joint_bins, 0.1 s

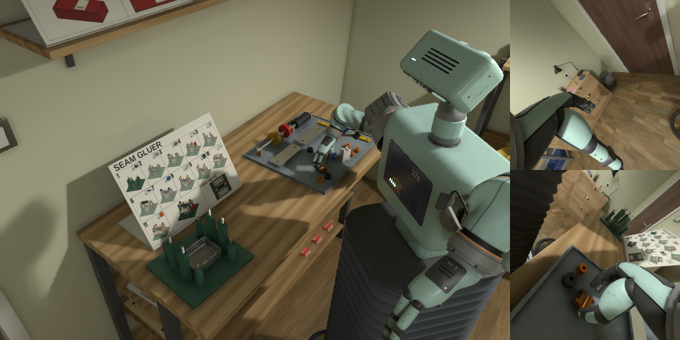R joints -45 21 52 110 117 -98 -45, 62 -516 42, 0 0 -100, 90 44 0, 38, tips 13 14 104, 18 64 105, 3 65 105. L joints 116 119 -71 128 136 -115 91, 316 391 476, 0 0 -100, -94 -34 0, 81, tips 13 10 103, 18 -89 104, 3 -90 105. Torso joints 309. Base. Camera 608 659 992, -18 -77 -61, -97 23 0

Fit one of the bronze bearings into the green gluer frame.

129 126 127 126 126 129 126 121 128 128 128 128 128 128 128 128 128 128 128 128 128 128 128 128 255 128 128 128 128 128 128 128 128 128 128 128 128 128
